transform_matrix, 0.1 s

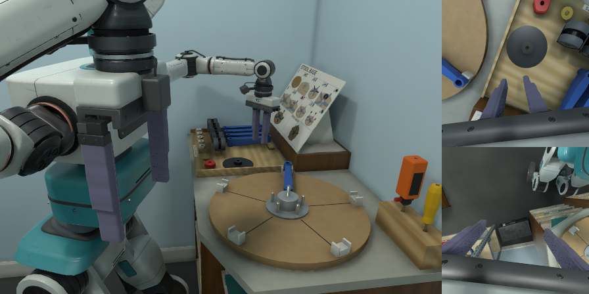R 300 -330 1123, 0 0 -100, 0 100 0, 128. L 374 500 894, -2 -3 -100, -79 62 -1, 35. Base. Camera 481 -667 1350, -20 90 -39, 98 22 0
right matrix: -1.000 0.001 0.000 0.300 0.001 1.000 0.002 -0.330 0.000 0.002 -1.000 1.123; gripper: 0.128
left matrix: -0.618 -0.786 -0.016 0.374 -0.785 0.618 -0.031 0.500 0.034 -0.007 -0.999 0.894; gripper: 0.035
base: 0.000 0.000 0.000

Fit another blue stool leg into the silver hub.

right matrix: -1.000 0.001 0.000 0.300 0.001 1.000 0.001 -0.330 0.000 0.001 -1.000 1.122
left matrix: -0.765 -0.644 -0.016 0.346 -0.644 0.765 -0.012 0.554 0.020 0.001 -1.000 0.888
